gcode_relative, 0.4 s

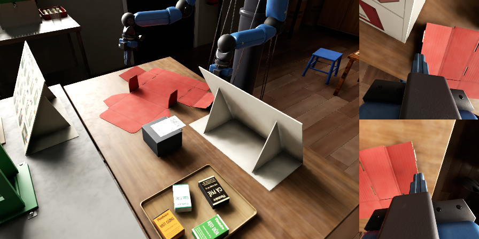R 559 -299 66, 22 7 -97, 33 -94 0, 0. L 370 235 66, 21 8 -97, 33 -94 0, 0. Base. Camera 1075 909 676, -46 -63 -63, -81 59 0

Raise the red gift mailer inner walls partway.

T1 G91 G1 X2.3 Y-5.7 Z-45.0
T2 G91 G1 X-2.4 Y5.5 Z-44.5
